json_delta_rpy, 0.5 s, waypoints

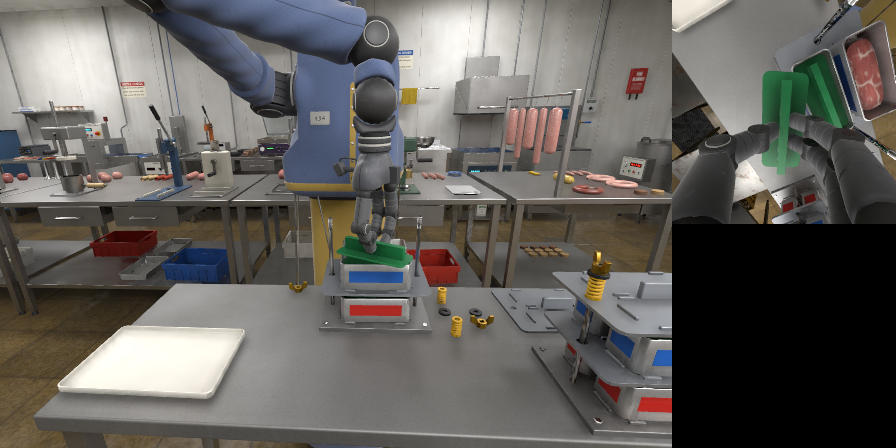R 623 142 239, -2 1 -100, -91 42 2, 7, tips 0 -16 176, 15 13 178, -15 13 177. Base. Camera 1257 167 485, -94 -15 -31, -15 99 -2

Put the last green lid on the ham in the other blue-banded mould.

{"arm": {"position": {"x": -142.3, "y": -5.9, "z": -7.1}, "rotation": {"roll": 0.1, "pitch": 0.8, "yaw": 24.3}, "grip": 0.00, "thumb": {"thumb_x": 0.0, "thumb_y": 13.8, "thumb_z": -6.1}, "index": {"index_x": 0.0, "index_y": -9.7, "index_z": -4.1}, "middle": {"middle_x": 0.0, "middle_y": -9.7, "middle_z": -4.1}}}
